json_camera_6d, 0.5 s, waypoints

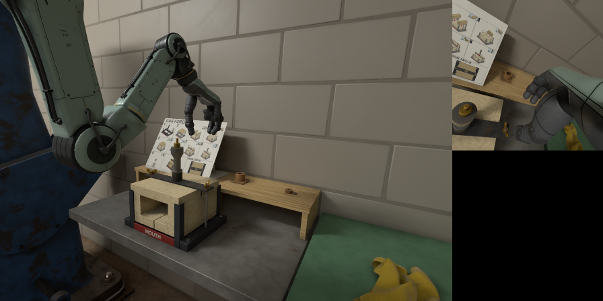R -81 -70 766, -5 98 20, 78 -9 62, 60, tips 19 17 148, 31 95 150, 8 96 150, -13 48 79. Base. Camera 1222, 4 -98 -17
{"arm": {"position": [-0.081, -0.070, 0.766], "rotation": [-0.629, -0.185, 0.755, 0.776, -0.088, 0.625], "gripper": 0.060, "thumb": [0.019, 0.017, 0.148], "index": [0.031, 0.095, 0.150], "middle": [0.008, 0.096, 0.150], "ring": [-0.013, 0.048, 0.079]}, "base": [0.000, 0.000, 0.000]}

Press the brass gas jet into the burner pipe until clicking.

{"arm": {"position": [-0.048, -0.068, 0.746], "rotation": [-0.628, -0.176, 0.758, 0.778, -0.092, 0.622], "gripper": 0.060, "thumb": [0.019, 0.017, 0.148], "index": [0.031, 0.096, 0.150], "middle": [0.008, 0.096, 0.150], "ring": [-0.013, 0.048, 0.079]}, "base": [0.000, 0.000, 0.000]}
